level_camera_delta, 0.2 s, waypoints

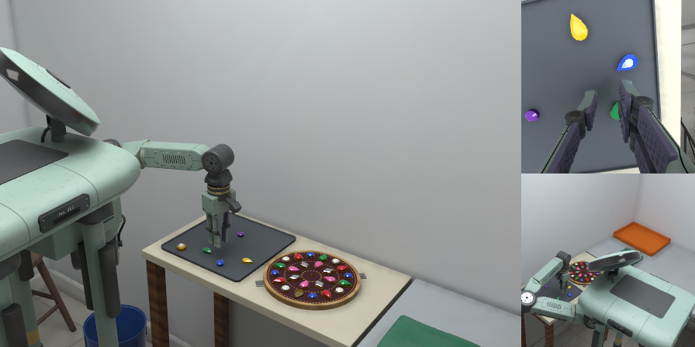R -103 847 1449, 1 100 0, -74 0 -67, 25. Base. Camera 913, 1 41 91, 100 -2 0

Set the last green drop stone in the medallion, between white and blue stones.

R465507519501494500500
